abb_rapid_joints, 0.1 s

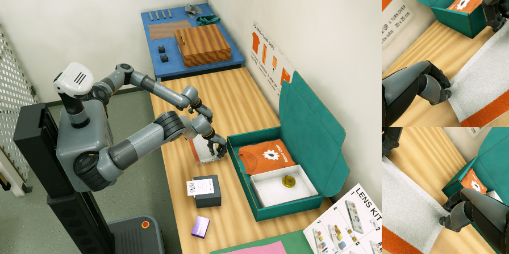R joints 112 12 -128 86 87 -42 92, 586 70 36, -19 -15 -97, 98 7 -21, 7, tips 17 36 123, 25 59 124, 6 60 124, -14 59 121. L joints 43 72 -61 106 59 -55 43, 581 287 31, -22 2 -97, -97 12 22, 6, tips 17 -36 123, 25 -59 124, 6 -59 124, -14 -59 121. Torso joints 632. Base. Camera 296 -936 1214, 13 71 -69, 97 -23 -6
T_ROB_R: MoveAbsJ [111.9,12.3,-127.6,85.7,87.1,-41.8,92.3], vmax, fine, tool0;
T_ROB_R: g_MoveTo 6.6;
T_ROB_R: Set_thumb [16.8,36.4,122.9];
T_ROB_R: Set_index [24.6,59.3,124.2];
T_ROB_R: Set_middle [5.6,59.7,124.0];
T_ROB_R: Set_ring [-13.7,59.4,121.0];
T_ROB_L: MoveAbsJ [43.2,72.5,-60.7,106.0,59.1,-55.2,43.0], vmax, fine, tool0;
T_ROB_L: g_MoveTo 6.2;
T_ROB_L: Set_thumb [16.9,-36.4,122.7];
T_ROB_L: Set_index [24.6,-58.8,124.4];
T_ROB_L: Set_middle [5.6,-59.3,124.2];
T_ROB_L: Set_ring [-13.6,-58.6,120.6];
Set_torso [631.9];
Set_base [0.0,0.0,0.0];

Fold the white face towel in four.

T_ROB_R: MoveAbsJ [111.6,12.4,-127.4,85.1,87.3,-41.9,91.5], vmax, fine, tool0;
T_ROB_R: g_MoveTo 17.3;
T_ROB_R: Set_thumb [16.8,30.4,123.9];
T_ROB_R: Set_index [24.6,62.3,125.2];
T_ROB_R: Set_middle [5.6,62.7,125.0];
T_ROB_R: Set_ring [-13.7,62.4,121.0];
T_ROB_L: MoveAbsJ [43.5,72.0,-60.7,105.2,59.3,-55.3,42.7], vmax, fine, tool0;
T_ROB_L: g_MoveTo 17.7;
T_ROB_L: Set_thumb [16.9,-29.4,123.7];
T_ROB_L: Set_index [24.6,-62.8,124.3];
T_ROB_L: Set_middle [5.6,-62.3,124.2];
T_ROB_L: Set_ring [-13.6,-62.6,120.6];
